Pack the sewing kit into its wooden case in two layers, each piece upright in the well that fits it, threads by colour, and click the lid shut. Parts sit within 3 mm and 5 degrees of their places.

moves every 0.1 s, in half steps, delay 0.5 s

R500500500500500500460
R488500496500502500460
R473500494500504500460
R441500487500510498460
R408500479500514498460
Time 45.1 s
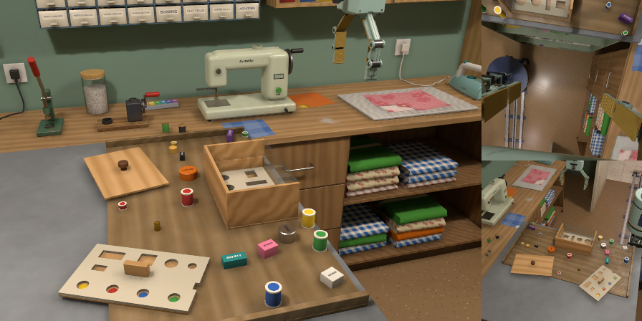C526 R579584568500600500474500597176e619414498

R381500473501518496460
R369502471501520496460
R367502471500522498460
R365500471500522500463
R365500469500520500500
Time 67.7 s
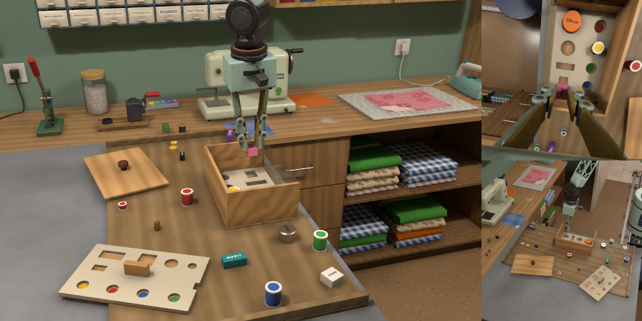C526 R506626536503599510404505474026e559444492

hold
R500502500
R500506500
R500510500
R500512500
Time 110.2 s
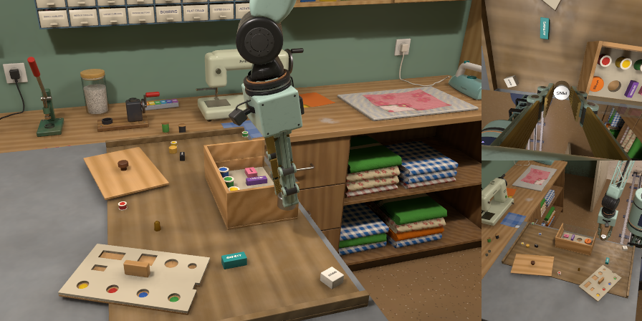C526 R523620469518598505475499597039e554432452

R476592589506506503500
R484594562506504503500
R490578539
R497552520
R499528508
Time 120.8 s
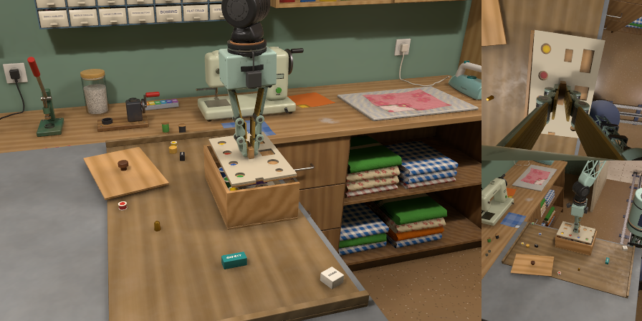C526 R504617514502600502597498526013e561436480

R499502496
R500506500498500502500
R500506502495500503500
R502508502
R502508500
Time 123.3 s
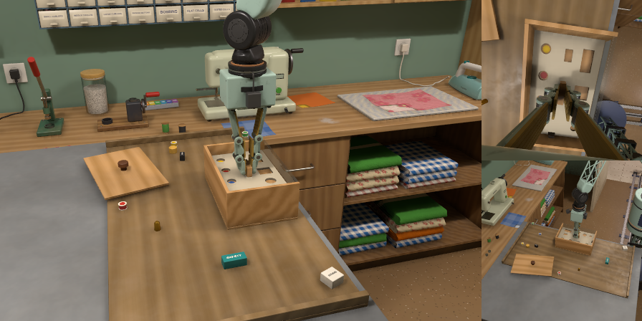C526 R503630513500600500597500526013e555443485

R500500500500500500510
hold
hold
hold
hold
hold
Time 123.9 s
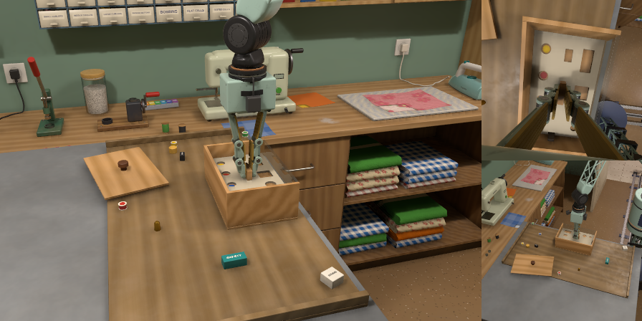C526 R503632513500600499597500526013e554445485

R500482500
R500462500
R493434495
R482426487498496500500
R458444471498490500500
R434472455496486497500
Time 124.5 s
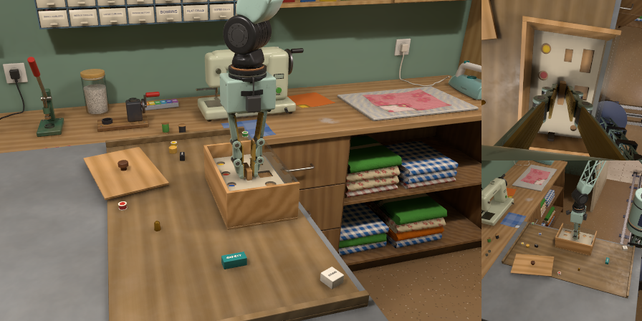C526 R503632513500600499597500526023e554445485

R410492439494480497500
R397500431494478497507
R394500427494476499500
R391504424494476499500
R393510424494476499500
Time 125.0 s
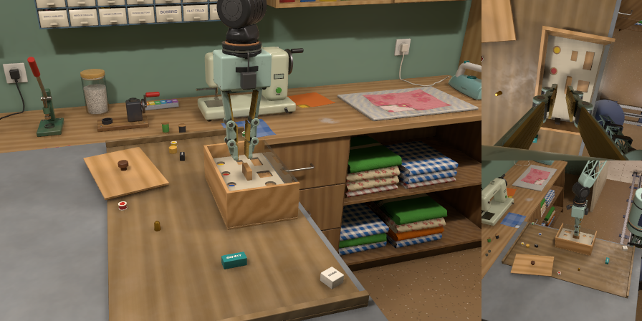C526 R498617510499600499595501530023e560437479

R394524427494478501500
R403552434494480501500
R418576444494482501500
R438584458495486503500
R458570471495492503500
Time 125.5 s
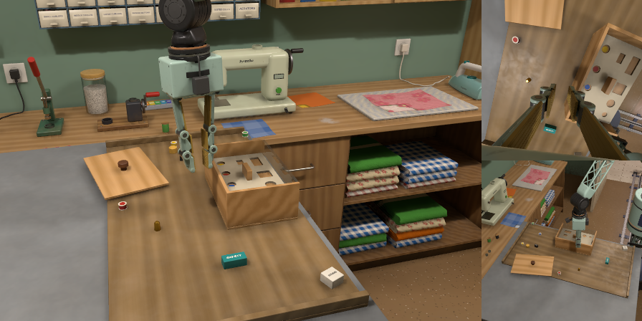C526 R472617492504600495587498548030e546445469

R480544485497496506500
R491526494
R500510500499500504500
hold
hold
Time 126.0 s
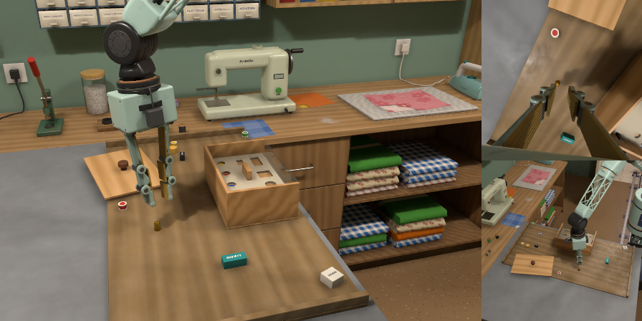C526 R451632477508599493579498562030e528465462

hold
R500514500
R502530502
R502538502
R500534502500500502500
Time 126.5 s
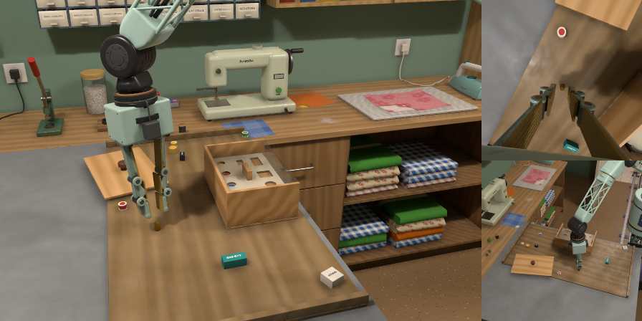C526 R449636476507599492578500563030e525470461

R500526500
R500518500
R500508500
hold
R500500500500500500480
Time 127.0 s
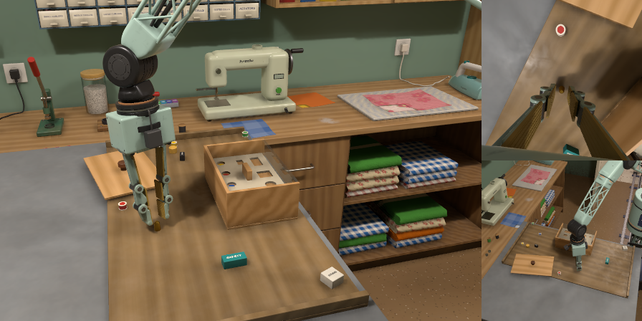C526 R449642476507599492578500563030e523473462

hold
hold
hold
hold
R500502500500500500496
hold
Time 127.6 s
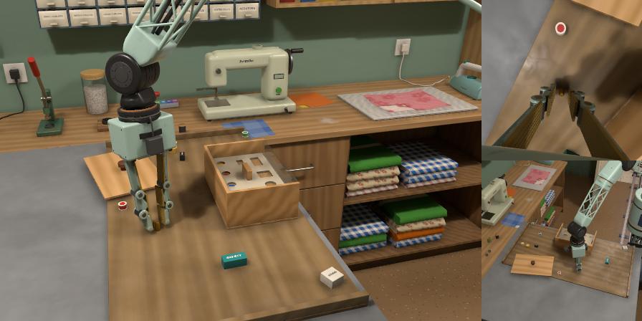C526 R449645476506599492578500563030e522475463

hold
R504482501
R514458504
R535422510500496500500
R561400514500494500500
R582392519500492498500
R594400521499492496500
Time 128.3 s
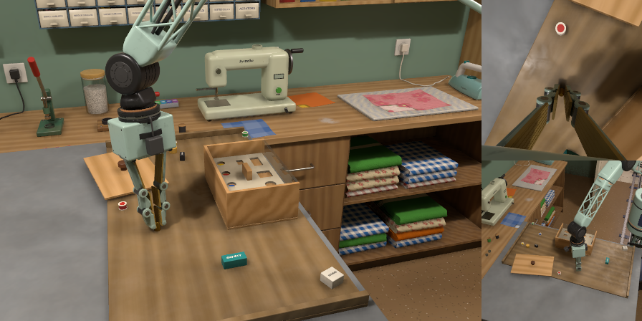C526 R449645476506599492578501563013e522475463

R605418525499490494500
R617434529499490492500
R625460530499490494500
R629482530499488494500
R633498531499488494500
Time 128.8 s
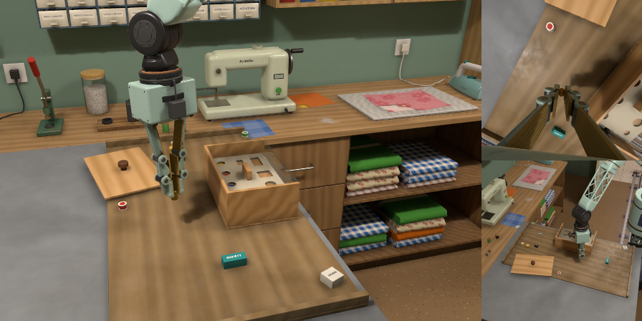C526 R463623480503600493575502566013e535456463

R629500530501488494500
R615502526501490494500
R596506521501492494500
R567530515501494494500
R543554511501494494500
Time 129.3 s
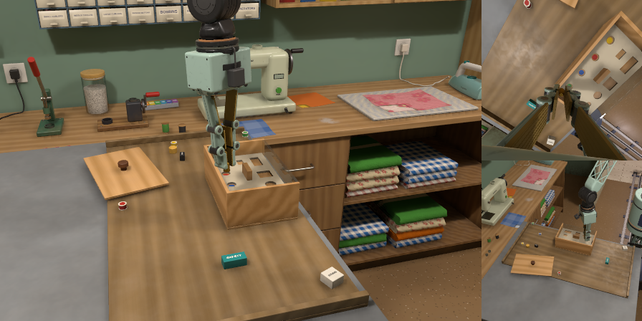C526 R494612487505600492569502573013e555435466

R519572505
R506570501
R500550498
R500528500
hold
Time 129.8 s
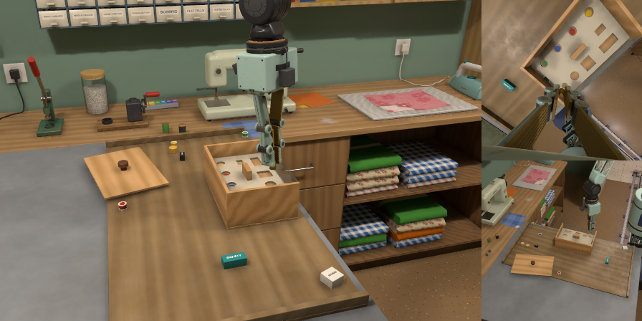C526 R518615493506600493564502577013e566428472

R500502500
R500500500
hold
R500502500
R500506500
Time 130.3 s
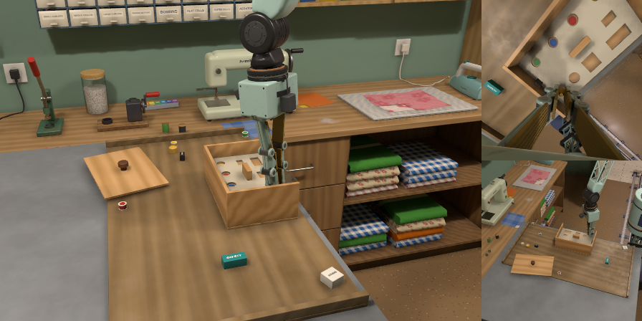C526 R520628493508599493563500578013e558437476

R498510500
R498510500
R500510500
R500510500
R500510500
R500506500
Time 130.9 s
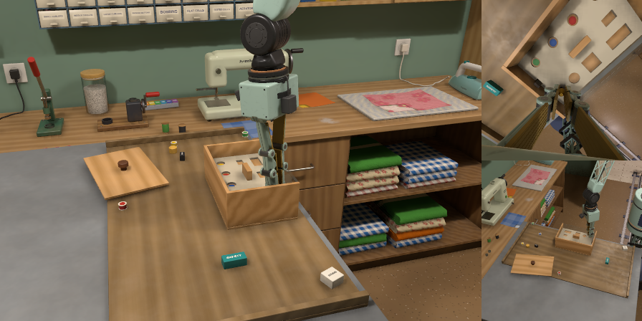C526 R520629493508599493563500578013e557438477

hold
hold
R500500500500500500510
R500500500500500500507
hold
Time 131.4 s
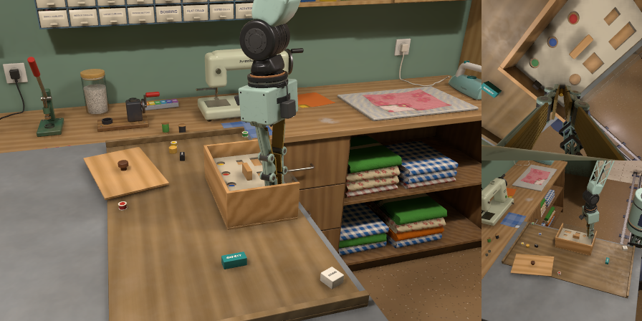C526 R519632493508599493563500578013e556440477

hold
hold
hold
hold
hold
R500482500
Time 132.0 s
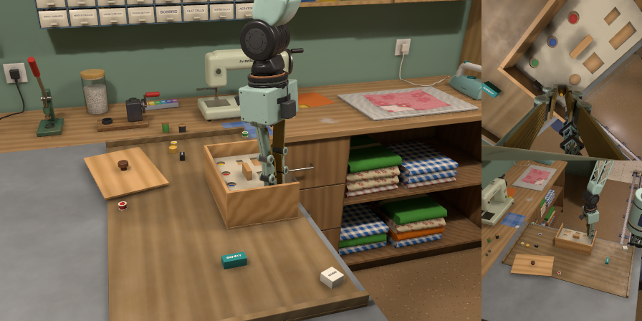C526 R520632493508599493563500578020e555440477

R500460502
R497430506
R490416515
R470430534
R453458555
R433486580500500498500
R422496595
R417502600502502502500
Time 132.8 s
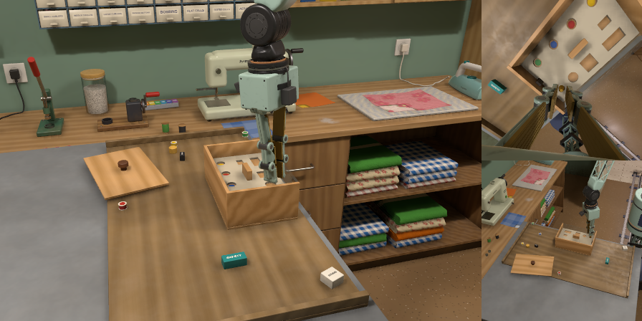C526 R519622494507600494563500578020e560434475

R417504602502502502520
R417502600503500505500
R415504602
R417504602505500505500
R417504602
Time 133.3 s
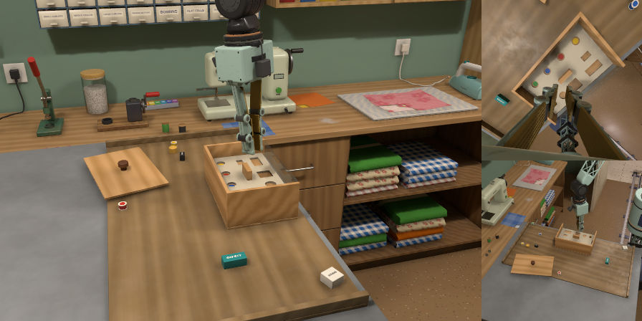C526 R504613512509599493563500578020e562435480

R415504600505500505500
R415504602
R417506602
R417508602505500507500
R420524597
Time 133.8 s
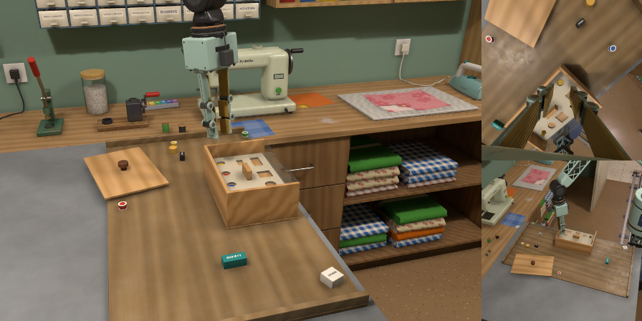C526 R483613538508599493563500578040e553451493

R425538591
R433562580
R443582568505500505500
R455590554
R465584543
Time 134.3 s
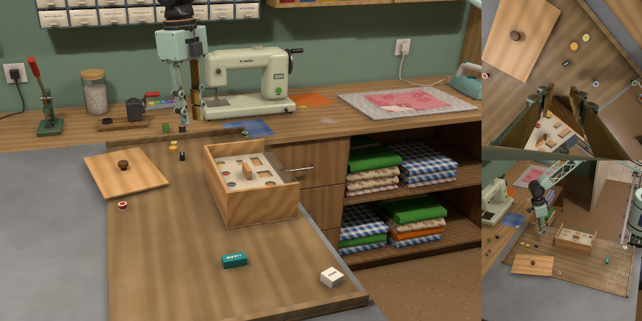C526 R462613563507600494563500578040e543473506

R475564530
R487540516
R495520505503500505500
hold
hold
